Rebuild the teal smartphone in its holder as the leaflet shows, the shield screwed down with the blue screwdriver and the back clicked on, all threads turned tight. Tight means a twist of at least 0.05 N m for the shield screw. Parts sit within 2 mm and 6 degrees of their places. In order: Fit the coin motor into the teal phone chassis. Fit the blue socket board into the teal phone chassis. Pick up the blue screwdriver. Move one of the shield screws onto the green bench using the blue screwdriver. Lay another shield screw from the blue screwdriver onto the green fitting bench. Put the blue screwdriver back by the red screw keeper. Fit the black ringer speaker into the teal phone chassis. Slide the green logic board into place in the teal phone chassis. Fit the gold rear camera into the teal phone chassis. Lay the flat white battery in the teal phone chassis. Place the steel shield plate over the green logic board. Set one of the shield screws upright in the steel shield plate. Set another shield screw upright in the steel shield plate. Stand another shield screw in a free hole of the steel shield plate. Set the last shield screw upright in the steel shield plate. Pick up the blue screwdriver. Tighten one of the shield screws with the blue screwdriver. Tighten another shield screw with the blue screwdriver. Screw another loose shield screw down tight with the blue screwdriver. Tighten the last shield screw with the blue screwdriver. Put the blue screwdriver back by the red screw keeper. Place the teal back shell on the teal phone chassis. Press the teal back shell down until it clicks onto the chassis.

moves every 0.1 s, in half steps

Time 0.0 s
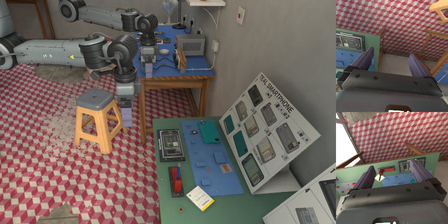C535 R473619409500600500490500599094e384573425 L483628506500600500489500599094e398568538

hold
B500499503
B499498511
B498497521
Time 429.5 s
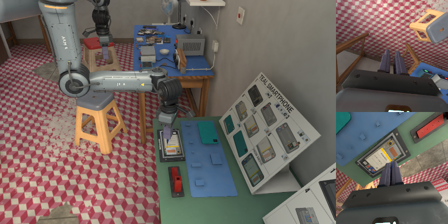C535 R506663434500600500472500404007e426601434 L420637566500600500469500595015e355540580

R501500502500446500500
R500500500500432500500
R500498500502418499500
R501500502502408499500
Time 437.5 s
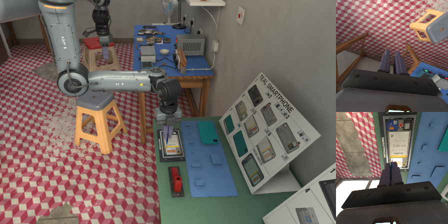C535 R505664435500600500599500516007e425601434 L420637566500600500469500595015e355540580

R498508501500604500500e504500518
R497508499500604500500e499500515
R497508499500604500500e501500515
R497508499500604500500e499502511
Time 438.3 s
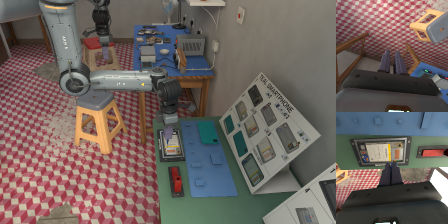C535 R506664435500600500516500401007e426601436 L420637566500600500469500595015e355540580

R495508498501590502500e499500509
R496508499499572503500e501500504
R494508500499552503500e500502506
R494508500501534502500e499500504
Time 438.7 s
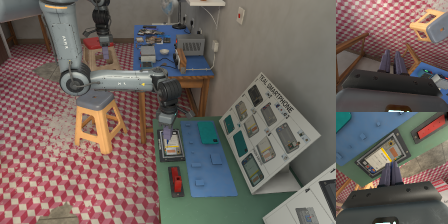C535 R506664435500600500468500405007e426601436 L421637566500600500469500595015e355540580

R494508500501518502500
hold
hold
R497504499
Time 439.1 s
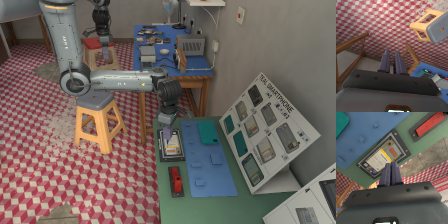C535 R506664435500600500463500407007e426601436 L420637566500600500469500595015e355540580

R500500500
R500498500
R500494500500498500500
R500494500500488500500
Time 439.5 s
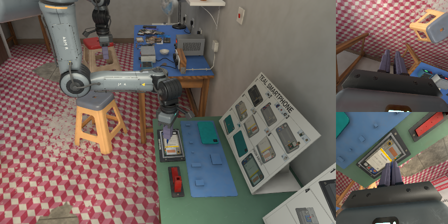C535 R506663435500600500465500406007e427601433 L420637566500600500469500595015e355540580

R500498500500476500500
R500500500500460500500
R501500502500446500500
R501500502502432499500
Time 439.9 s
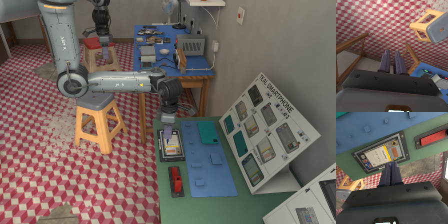C535 R506663435499600500499500400007e425601432 L420637566500600500469500595015e355540580

R501500502502420499500
R499500503499408498500
R498500501499402498500
R498500501500400500500
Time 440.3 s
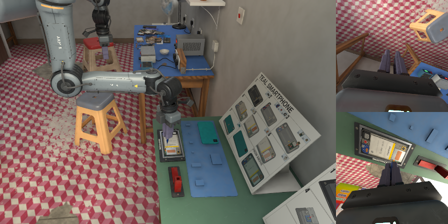C535 R506663435500600500565500424007e420601433 L420637566500600500469500595015e355540580

R500500500500398500500
R500500500502398499500
R498500501502398499500
R499500503500398500500
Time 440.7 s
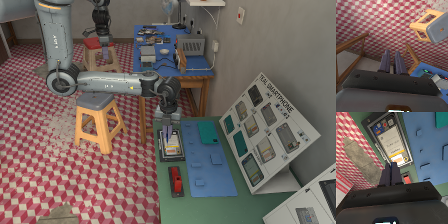C535 R505663435500600500600500493007e417600434 L420637566500600500469500595015e355540580

R498500501500400500500
R499500498500400500500
R497500499500398500500
R497500499500398500500
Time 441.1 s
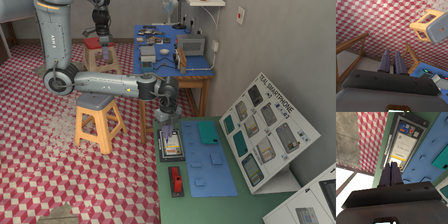C535 R505663435500600500575500566007e415600435 L420637566500600500469500595015e355540580

R499500498500398500500
R500500500500400500500
R500500500501400502500
R499500498501398502500
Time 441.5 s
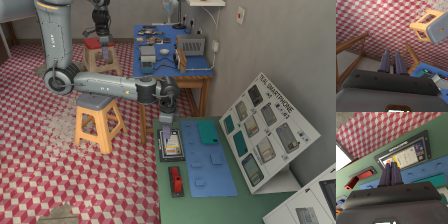C535 R505663435500600500507500600007e415600436 L420637566500600500469500595015e355540580

R501500497500398500500
R501500497500398500500
R502500499502398499500e522502507
R502500499502400499500
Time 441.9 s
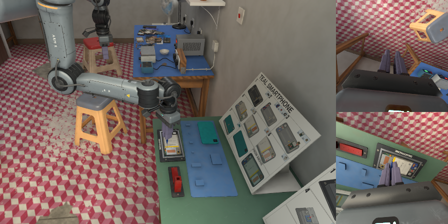C535 R505663434500600500434500575007e418600437 L420637566500600500469500595015e355540580

R499500498500398500500
R500500500500398500500
R502500499500398500500
R503500501500400500500
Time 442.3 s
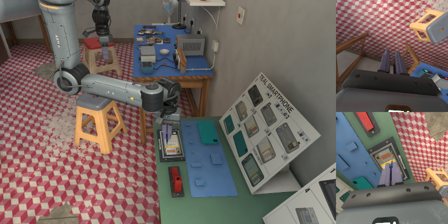C535 R505663434500600500400500506007e423601437 L420637566500600500469500595015e355540580

R502500499500400500500e522502501
R503500501501398502500e512502504
R503500501500398500500e505500502
R501500502500398500500e501502497
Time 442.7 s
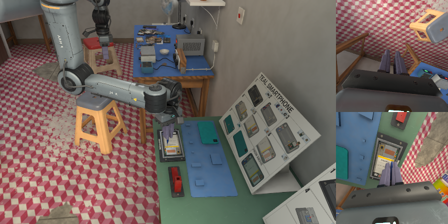C535 R506663434500600500425500434007e426601437 L420637566500600500469500595015e355540580

R500500500500398500500e501502497
R501500502500398500500e500500500
R501500502500398500500e497502499
R500500500500398500500e500500500
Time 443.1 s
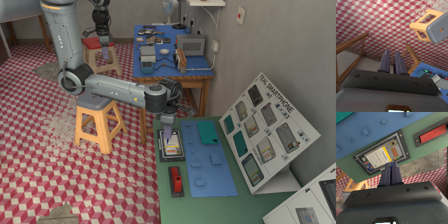C535 R506663435500600500493500400007e426601437 L420637566500600500469500595015e355540580

R500500500500400500500e502500499
R500500500500412500500
R499500503500428500500e506500500
R501498502502448499500
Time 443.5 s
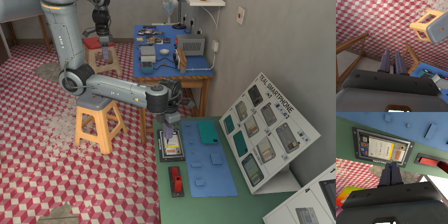C535 R506663435500600500553500415007e427601436 L420637566500600500469500595015e355540580

R498500501502468499500
R500500500500484500500
hold
hold
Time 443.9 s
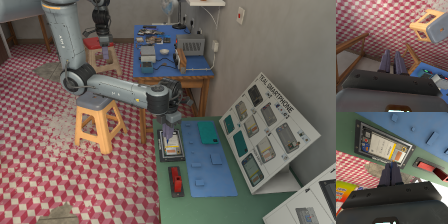C535 R506663435500600500562500421007e428601437 L420637566500600500469500595015e355540580

hold
R500502500
R500504500
R500504500
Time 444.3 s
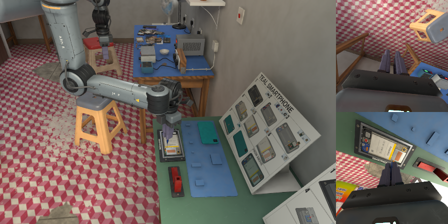C535 R506664435500600500562500421007e428601436 L420637566500600500469500595015e355540580

hold
R500502500
hold
R497504499
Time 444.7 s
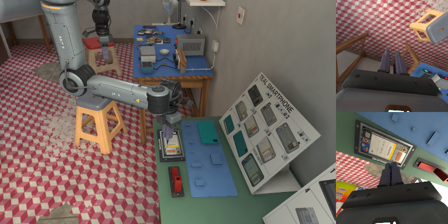C535 R506664435500600500562500421007e428601435 L420637566500600500469500595015e355540580

R497506499500502500500
R496506499500512500500
R496508499500524500500
R496508499500540500500
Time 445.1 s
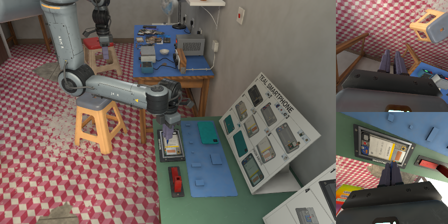C535 R506664435500600501551501414007e427601435 L420637566500600500469500595015e355540580

R496508499498556501500
R496508499500570500500
R495508498501582502500
R495508498501592502500
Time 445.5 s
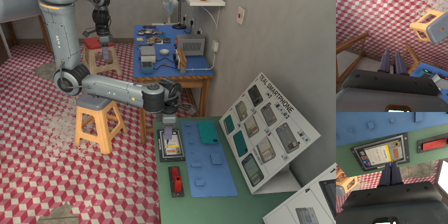C535 R506664435500600500497500400007e423601436 L420637566500600500469500595015e355540580

R495510498500600500500
R493508498500604500500
R493508498501604502500
R493510498501604502500
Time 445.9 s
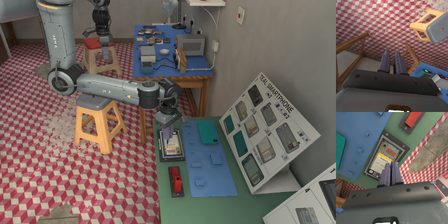C535 R506664434501600500427501431007e418600436 L420637566500600500469500595015e355540580

R493508498501604502500
R494508500501604502500
R494508500501604502500
R494508500501602502500
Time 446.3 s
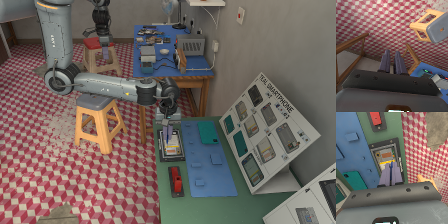C535 R505664434501600500400501503007e415600436 L420637566500600500469500595015e355540580

R494510500501604502500
R494510500501604502500
R492508503501604502500
R492508503501604502500
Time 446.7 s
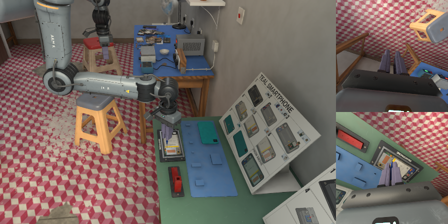C535 R505664434500600500432501573007e414600435 L420637566500600500469500595015e355540580

R494508502501604502500
R494508502501604502500
R494508502502602499500
R494508502502604499500
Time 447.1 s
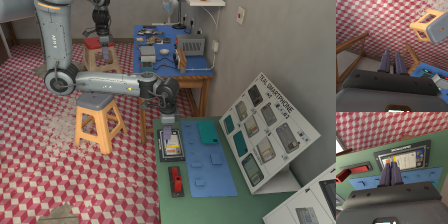C535 R505664435501600500503500600007e415600434 L420637566500600500469500595015e355540580

R497508503501604502500e523502505
R497508503501604502500e529504505
R497510503501604502500e525504511
R496510501500604500500
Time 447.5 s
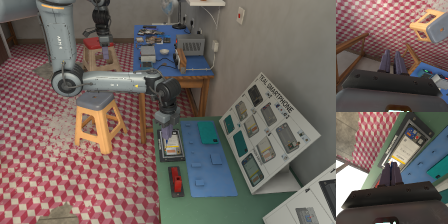C535 R505664435500600500573500568007e420601434 L420637566500600500469500595015e355540580

R496510501500604500500
R498510501502604499500
R498508501500604500500e520500521
R498508501501604502500e508500512
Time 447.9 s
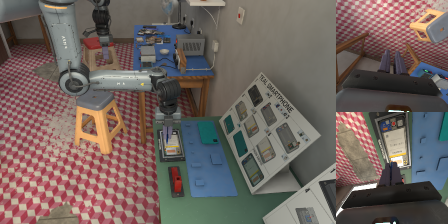C535 R505664435500600500600500497007e425601436 L420637566500600500469500595015e355540580

R498510501501604502500e502500512
R496510499500604500500e500500513
R496510499498604501500e498500513
R496510499500606500500e498498513
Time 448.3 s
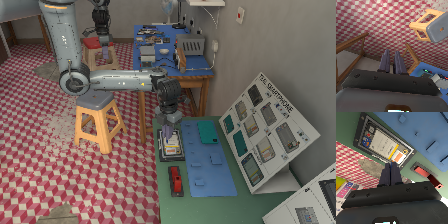C535 R506664435500600500568500427007e426601436 L420637566500600500469500595015e355540580

R496510499500606500500e500500513
R496510499501604502500e499500509
R495510498501602502500e499498511
R494510500498590501500e499498511
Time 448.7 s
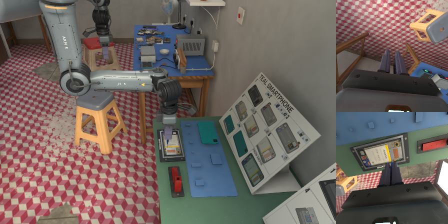C535 R506664435500600500498500400007e426601436 L420637566500600500469500595015e355540580

R494510500498574501500e497500510
R495510498501554502500e497500510
R496510499501536502500
R494510500500518500500
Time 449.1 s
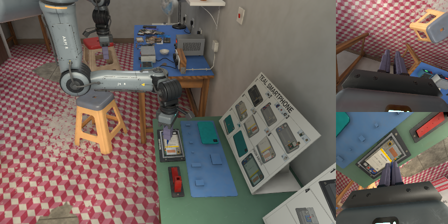C535 R506664434500600500464500407007e426601436 L420637566500600500469500595015e355540580

R494510500500506500500
hold
hold
R498504501
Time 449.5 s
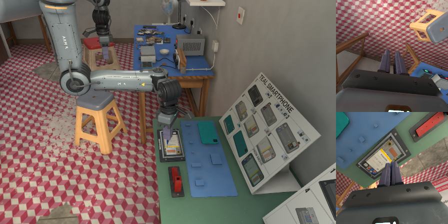C535 R506664434501600500463500407007e426601436 L420637566500600500469500595015e355540580

R500500500
R500498500
R500494500500498500500
R503494501500488500500
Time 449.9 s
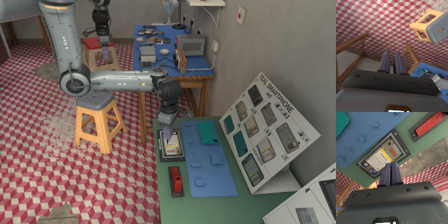C535 R506663434500600500465500406007e426601434 L420637566500600500469500595015e355540580

R500498500500476500500
R500500500500460500500
R498502501500446500500
R500500500500432500500
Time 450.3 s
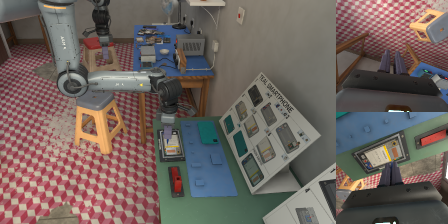C535 R506663435500600500499500400007e425601434 L420637566500600500469500595015e355540580

R501500502500418500500
R501500502500408500500
R499500503500402500500
R498500501502400499500
